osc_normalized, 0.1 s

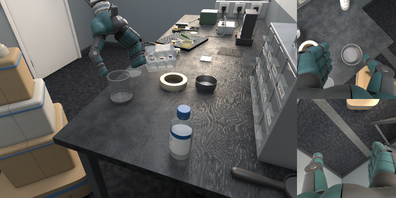R 661 -241 297, 0 0 -100, 0 100 0, 156, tips 0 -96 181, 43 93 184, 14 93 184, -14 93 184, -43 93 184. L 352 466 127, 51 7 -86, 13 -99 -1, 107, tips 0 67 180, 43 -66 184, 14 -66 184, -14 -66 184, -43 -66 184. Camera 952 325 402, -76 31 -58, 40 92 -3

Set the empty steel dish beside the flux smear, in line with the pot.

[0.000, 0.000, 0.000, 0.000, 0.000, 0.000, -1.00, 0.000, 0.000, 0.000, 0.000, 0.000, 0.000, 0.000, 0.000, 0.000, 0.000, 0.000, 0.000, 0.000, 0.000, 0.000, 0.041, 0.129, 0.030, -0.005, 0.025, 0.066, -0.47, 0.000, 0.000, 0.000, 0.000, 0.000, 0.000, 0.000, 0.000, 0.000, 0.000, 0.000, 0.000, 0.000, 0.000, 0.000]
